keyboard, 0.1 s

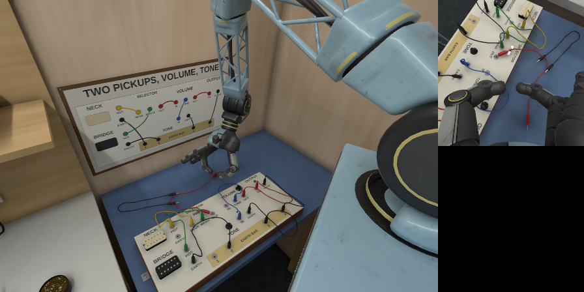R -7 594 636, -28 85 -45, -86 -1 52, 18, tips 0 -22 158, 30 124 157, 0 20 160, -30 121 161. Base. Camera 724, 1 59 81, 100 -2 0

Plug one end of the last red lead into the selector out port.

> w13 i3 q3 l1 x1
